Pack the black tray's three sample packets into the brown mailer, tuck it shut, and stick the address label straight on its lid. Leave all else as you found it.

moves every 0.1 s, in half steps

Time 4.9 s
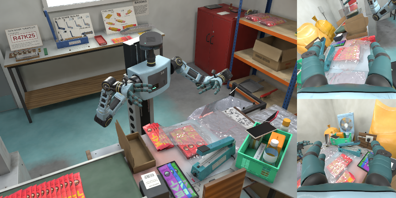C534 R487685533591514461459513410112t519434631i519566631m481566631r481434631e416749568 L586721596427513433442540571112t519566631i519434631m481434631r481566631e599758688

R500498502 L500500502
R500496502 L500496502
R500492502e500492500 L500492502e500492500
R500484504e500484500 L500482502e500484500
R498474504e500476500 L500474502e500474500
R498464504e500466500 L500464502e500466500
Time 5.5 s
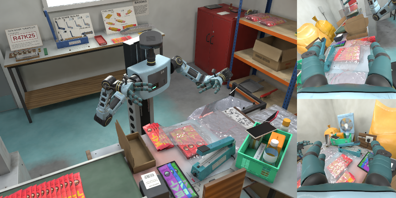C534 R487682533591514461459514410112t519434631i519566631m481566631r481434631e416746568 L586719596427514433442540571112t519566631i519434631m481434631r481566631e599756688

R500454502e500456500 L500456502e500456500
R500446502e500446500 L500446502e500450498
R500438502e498438498 L498438504e500444496
R500432502e498434496 L498434504e502440496
R500434502e498436496 L498436502e502440498
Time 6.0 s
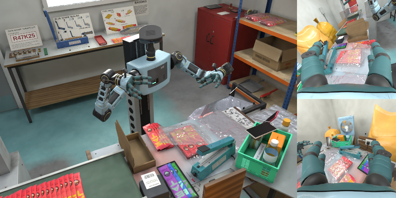C534 R487671533591514461459514410112t519434631i519566631m481566631r481434631e415735568 L586707596427514433442540571112t519566631i519434631m481434631r481566631e599746688

R500440502e500442498 L500440502e502442498
R500444504e500446500 L500444502e500446498
R498446504e500448500 L500446502e500446500
R498444504e500446500 L500446502e500446500
R500446502e500448502 L500446504e500446500
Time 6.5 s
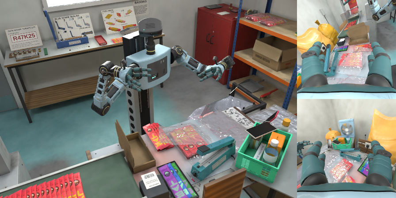C534 R487659533591514461459514410112t519434631i519566631m481566631r481434631e415723568 L586695596427514433442540571112t519566631i519434631m481434631r481566631e599734688

R500444502e500446500 L500444504e500446500
R500446502e500448502 L500446502e500448500
R500444504e500446500 L500444502e500446498
R500446504e500446500 L500446502e500446498
R500446504e500448500 L500446502e500448500
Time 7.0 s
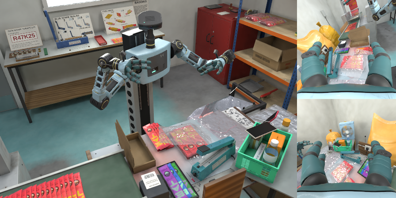C534 R487648533591514461459514410112t519434631i519566631m481566631r481434631e415712568 L586684596427514433442540571112t519566631i519434631m481434631r481566631e599723688

R498448502e500448500 L500448502e500448500
R498448502e500450500 L500448502e500450500
R500448502e500450500 L500450504e500450500
R500448504e500450500 L498450504e498450500
R500444504e500446500 L498446504e500448498
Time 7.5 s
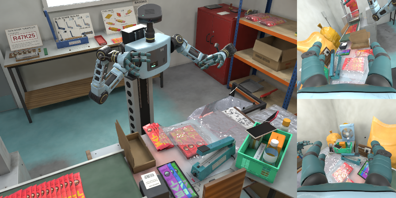C534 R487637533591514461459514410112t519434631i519566631m481566631r481434631e415701568 L586673596427514433442540571112t519566631i519434631m481434631r481566631e599712688

R500446504e500446500 L500446502e500446498
R500448502e500448502 L500446502e500446498
R500446502e500448502 L500446502e500446500
R498444502e500446500 L500446502e500446500
R498444504e500446500 L500446504e500446500
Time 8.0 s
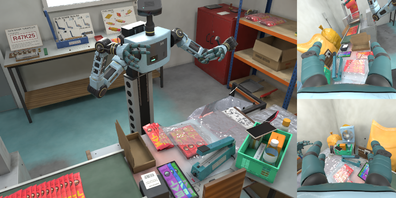C534 R487626533591514461459514410112t519434631i519566631m481566631r481434631e415690568 L586662596427514433442540571112t519566631i519434631m481434631r481566631e599701688

R500444504e500446500 L500446504e500446500
R500444504e500444500 L500444504e500446498
R500446502e500448500 L498446502e500446498
R500446502e500448500 L498446502e500448498
R500446502e500448500 L498446502e500448498
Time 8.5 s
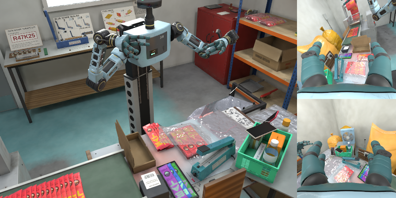C534 R487615533591514461459514410112t519434631i519566631m481566631r481434631e415679568 L586651596427514433442540571112t519566631i519434631m481434631r481566631e599690688

R500446504e500448500 L500446504e500448498
R500446504e500448500 L500446504e500448500
R498448504e500450502 L500448504e500448500
R498452504e502454504 L500454502e498450502
R500460504e504462506 L500460502e496454504
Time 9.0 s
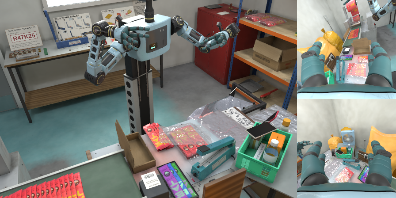C534 R487604533591514461459514410112t519434631i519566631m481566631r481434631e415668568 L586640596427514433442540571112t519566631i519434631m481434631r481566631e599679688

R500470504e502470504 L500470502e498464502
R500478504e502480502 L500478504e498476500
Le500488500
hold
hold
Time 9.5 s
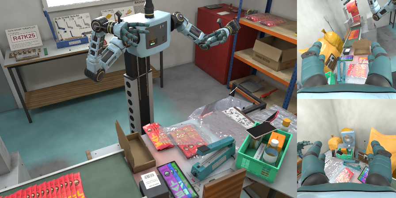C534 R487600533591514461459514410112t519434631i519566631m481566631r481434631e416664568 L586636596427514433442540571112t519566631i519434631m481434631r481566631e599674688

hold
B501499497
B503496490
B506491480
B509487470
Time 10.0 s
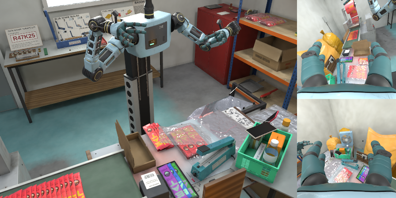C534 R481600531589514457455513412112t519434631i519566631m481566631r481434631e412664568 L583636590424513436445540573112t519566631i519434631m481434631r481566631e599674683

R494502494 B512483461
B515479453
B517476445
B518473437
B520470431
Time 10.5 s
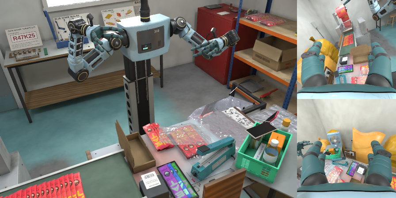C534 R449600519579514440438513423112t519434631i519566631m481566631r481434631e391664571 L561636556413513453461540583112t519566631i519434631m481434631r481566631e596674647

B521468427
B522466424
B523465422
B523465420
B523465420
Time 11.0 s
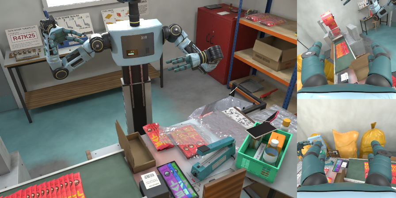C534 R400600516557514419418514444112t519434631i519566631m481566631r481434631e361664582 L518636518403514481487540591112t519566631i519434631m481434631r481566631e579674596

B522466423
B521467426
B521469430
B519472435
B517475441
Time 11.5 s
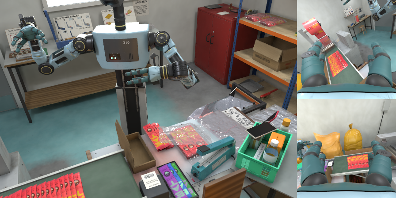C534 R356600525534514407406514468112t519434631i519566631m481566631r481434631e336664600 L471636497401514507512540591112t519566631i519434631m481434631r481566631e550674554

B515478449
B513482457
B510485466
B508489476
B505494486
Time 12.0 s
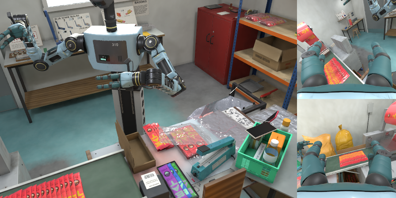C534 R336600535521514403403514481112t519434631i519566631m481566631r481434631e324664613 L445636491403514520524540588112t519566631i519434631m481434631r481566631e529674535

hold
hold
hold
hold
hold
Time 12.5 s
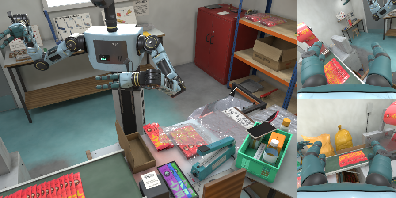C534 R337600535521514403403513481112t519434631i519566631m481566631r481434631e324664614 L446636491403513520524540588112t519566631i519434631m481434631r481566631e528674534

hold
hold
hold
R511516484504498510500t500502500i500498500m500498500r500502500 L516512501498498498500t500498500i500503500m500503500r500497500
R516538465507494522500t500512500i500488500m500488500r500512500 L528528497494494494500t500488500i500512500m500512500r500488500
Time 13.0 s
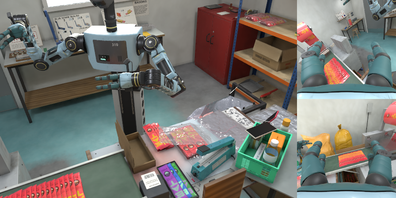C534 R337601534521515403403511481112t519435631i519565631m481565631r481435631e324664614 L446637491403514520524540588112t519565631i519435631m481435631r481565631e528674534

R525566443512488535500 L544546492492492490500t500488500i500512500m500512500r500488500
R533584432514484545500t500511500i500489500m500489500r500511500 L555558491489490487500t500489500i500511500m500511500r500489500
R539596430516480551500t500511499i500490499m500490499r500510499 L563564489489490485500t500489500i500511500m500511500r500489500
R543602432515478553500t500511500i500489500m500489500r500511500 L563566491487490483500t500489500i500511500m500511500r500489500
R547606438513474553500t500503500i500495500m500495500r500505500 L563566491487490483500t500489500i500511500m500511500r500489500
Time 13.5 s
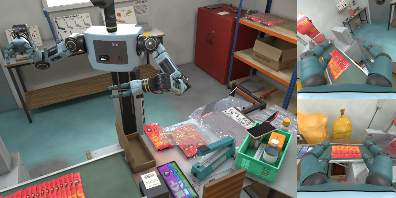C534 R344620519525533409407482468076t519455631i519547631m481547631r481453631e324663615 L458650488404525511521545587076t519545631i519453631m481453631r481547631e536676541

R549610444513472553500t500515500i500476499m500476499r500524499 L563566489485492481500t500489500i500511500m500511500r500489500
R552612452512470553500t500504500i500494500m500494500r500506500 L561568489487492481500t500489500i500511500m500511500r500489500
R556612459510468553500t500518498i500476497m500476497r500524497e488468509 L561568489487494479500t500489500i500511500m500511500r500489500
R558612467510464551500t500495500i500508500m500508500r500492500e486464505 L559568489487494479500t500495500i500511500m500511500r500489500
R559612473508462550500i500509500m500509500r500491500 L559568491485494477500t500495500i500505500m500505500r500495500
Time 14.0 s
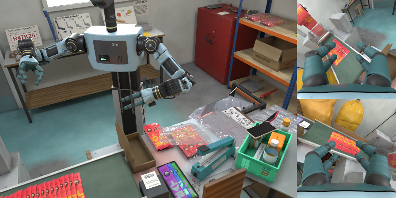C534 R355644509529549418429454447053t519464631i519533631m481533631r481467631e322659616 L470665485408538503523551583047t519532631i519468632m481468632r481532632e543676549

R561612481508460548500 L559568491485496477500i500505500m500505500r500495500
R563612487506458548500 L559568491485496475500t500491499i500510498m500510498r500490498
R564610493504456548500 L557568491485498475500t500499499i500502499m500502499r500498499
R564610499502456546500 L557568491485498475500
R562608507502454546500 L555566491487500475500t500503500
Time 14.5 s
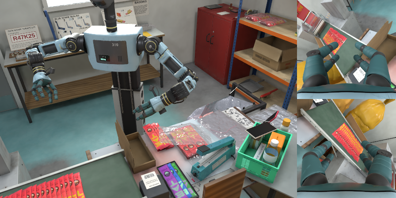C534 R368667506533563429467437429069t519457631i519543631m481543631r481457631e318648614 L482680482415553496530555578039t519528631i519473631m481473631r481527631e548675554

R561606513502452544500 L555566491487500475500
R563604519500448544500 L553568490487502473500
R567602523498446542500 L553568490487502473500
R569600529496446542500 L553568490487504473500
R568596533496444540500 L553568490487504473500
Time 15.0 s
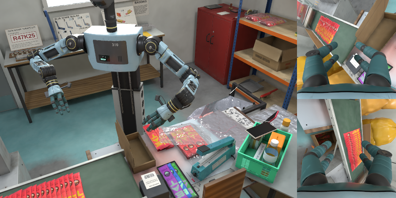C534 R382690510536572441515433427070t519457631i519543631m481543631r481457631e320657608 L494694480426566492541555572041t519529631i519472631m481472631r481528631e551673557

R568592537494444538500 L550568492487504471500
R566590541492442538500 L548570492487506471500
R564586545490440536500 L546568492487506471500
R562584549490440536500 L546570492489508471500
R562582553488438533500 L546570492489510471500
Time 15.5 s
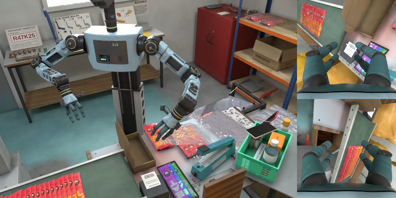C534 R395709519538579452560439448070t519457631i519543631m481543631r481457631e325666604 L504709477440579489555552565041t519529631i519472631m481472631r481528631e552672559

R561578557486438533500 L544570492489510471500
R559574559484436531500 L542570492491510472500
R557572561484434531500 L542570492491512470500
R553568561483434529500 L540570492491512470500
R551566561481432529500 L538570492491514470500
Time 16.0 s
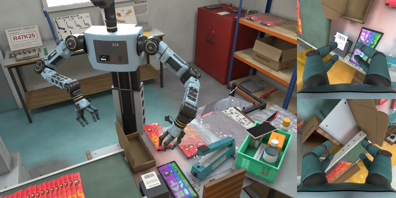C534 R408724531540583460588453490070t519457631i519543631m481543631r481457631e328672604 L513725475456589488570543557041t519529631i519472631m481472631r481528631e551672557

R549562558477432529500 L536572494493514472500
R545560558473430529500 L534572494493514472500
R541556554471430529500 L532574496495516470500
R536554548467430530500 L528574495495516470500
R528548535465434530500 L524576495495518470500
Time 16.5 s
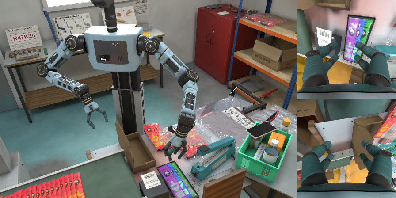C534 R417737542541583463587477544070t519457631i519543631m481543631r481457631e331676604 L521741473473596489584529547041t519529631i519472631m481472631r481528631e548674554

R521542525465438528500 L522576495495516472500
R512534511469450523500 L518574499497516474500
R504524502475464519500 L514570499499512480500
R500514500483478511500 L508560500499508486500
L504550500
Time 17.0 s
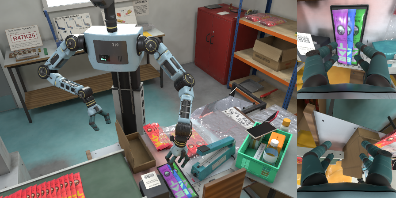C534 R419743543540582459572499570070t519457631i519543631m481543631r481457631e333678603 L525756473487599490591516538041t519529631i519472631m481472631r481528631e542678551

L500538502
L500528502
hold
L500506502
hold
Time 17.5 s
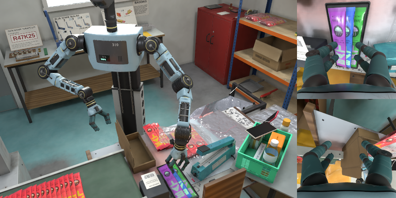C534 R419743543541582459571500571070t519457631i519543631m481543631r481457631e332678603 L525761473488599489591516538041t519529631i519472631m481472631r481528631e540680550

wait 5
R498498504 L498496504
hold
hold
L500498502
hold
hold
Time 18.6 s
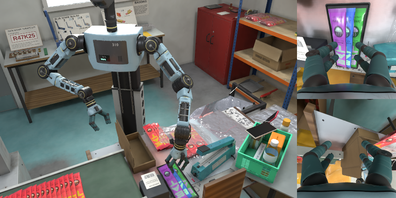C534 R419743544541582459571500570070t519457631i519543631m481543631r481457631e332677603 L524761473488599489591516538041t519529631i519472631m481472631r481528631e540680550

L500534498
L500564494
L498572494
L494556496
L488532497
